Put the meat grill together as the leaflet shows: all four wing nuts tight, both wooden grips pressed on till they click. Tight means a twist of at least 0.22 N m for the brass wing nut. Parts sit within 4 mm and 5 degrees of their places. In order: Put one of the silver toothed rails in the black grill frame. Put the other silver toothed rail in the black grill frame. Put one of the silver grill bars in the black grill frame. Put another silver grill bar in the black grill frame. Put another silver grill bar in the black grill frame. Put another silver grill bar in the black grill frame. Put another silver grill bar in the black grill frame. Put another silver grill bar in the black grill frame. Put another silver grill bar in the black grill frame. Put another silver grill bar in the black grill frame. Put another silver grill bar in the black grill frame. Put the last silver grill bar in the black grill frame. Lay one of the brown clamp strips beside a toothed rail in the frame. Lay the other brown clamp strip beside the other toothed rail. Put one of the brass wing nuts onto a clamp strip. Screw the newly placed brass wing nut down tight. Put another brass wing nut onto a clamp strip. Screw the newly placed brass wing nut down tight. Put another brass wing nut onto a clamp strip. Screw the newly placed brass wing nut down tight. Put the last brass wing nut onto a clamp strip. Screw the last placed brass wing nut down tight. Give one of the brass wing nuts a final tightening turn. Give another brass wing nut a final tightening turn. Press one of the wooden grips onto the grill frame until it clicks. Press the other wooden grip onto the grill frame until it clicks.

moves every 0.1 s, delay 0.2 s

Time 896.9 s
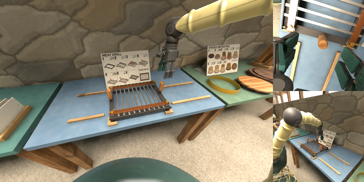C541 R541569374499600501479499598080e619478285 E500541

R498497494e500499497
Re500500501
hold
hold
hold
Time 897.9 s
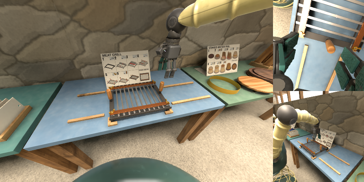C541 R540565368499600500480500598080e619477282 E500541

hold
hold
hold
hold
hold
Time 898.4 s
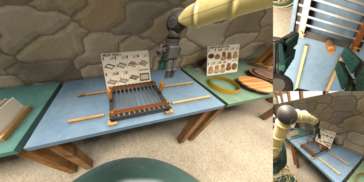C541 R540565368499600500480500598080e619477282 E500541

done
